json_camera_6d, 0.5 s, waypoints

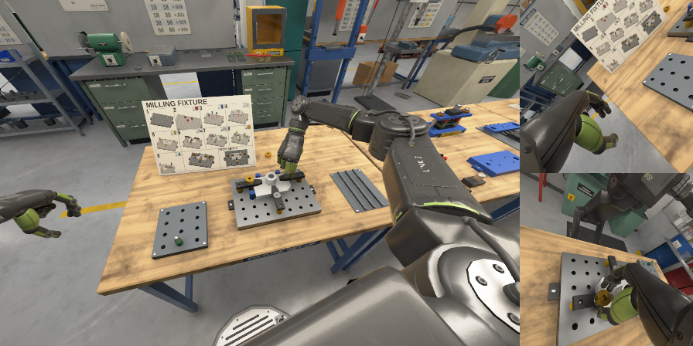R 119 -8 666, 0 69 72, -37 67 -64, 34, tips 15 22 125, 23 71 126, 6 71 125, -10 41 66, -21 39 60. L -488 124 446, 0 70 72, -4 72 -70, 39, tips 15 -20 124, 24 -74 125, 6 -74 125, -10 -40 66, -21 -39 59. Base. Head -23 46. Camera 569, 0 -69 -72
{"right": {"position": [0.119, -0.008, 0.666], "rotation": [0.929, 0.268, -0.255, -0.370, 0.672, -0.642], "gripper": 0.034, "thumb": [0.015, 0.022, 0.125], "index": [0.023, 0.071, 0.126], "middle": [0.006, 0.071, 0.125], "ring": [-0.010, 0.041, 0.066], "little": [-0.021, 0.039, 0.060]}, "left": {"position": [-0.488, 0.124, 0.446], "rotation": [0.999, 0.025, -0.030, -0.039, 0.716, -0.697], "gripper": 0.039, "thumb": [0.015, -0.020, 0.124], "index": [0.024, -0.074, 0.125], "middle": [0.006, -0.074, 0.125], "ring": [-0.010, -0.040, 0.066], "little": [-0.021, -0.039, 0.059]}, "base": [0.000, 0.000, 0.000], "head": [-0.401, 0.804]}

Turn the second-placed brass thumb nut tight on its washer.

{"right": {"position": [0.118, -0.008, 0.665], "rotation": [0.570, 0.595, -0.567, -0.822, 0.417, -0.389], "gripper": 0.011, "thumb": [0.016, 0.036, 0.122], "index": [0.023, 0.062, 0.124], "middle": [0.006, 0.064, 0.124], "ring": [-0.010, 0.041, 0.064], "little": [-0.021, 0.039, 0.058]}, "left": {"position": [-0.488, 0.124, 0.446], "rotation": [0.999, 0.031, -0.035, -0.047, 0.715, -0.697], "gripper": 0.039, "thumb": [0.015, -0.020, 0.124], "index": [0.024, -0.074, 0.125], "middle": [0.006, -0.075, 0.125], "ring": [-0.010, -0.040, 0.065], "little": [-0.021, -0.039, 0.059]}, "base": [0.000, 0.000, 0.001], "head": [-0.400, 0.804]}
